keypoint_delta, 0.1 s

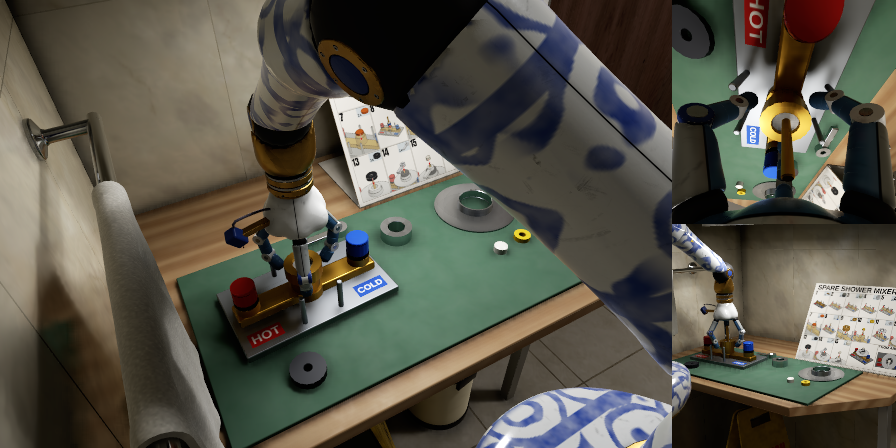R -80 495 501, 0 100 1, -16 -1 99, 65, tips 0 -41 145, 35 20 144, -35 20 144. Camera 566, -4 64 77, 100 6 0

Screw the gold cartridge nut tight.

R500499500540501513459500487t500500501i501501500m499501500
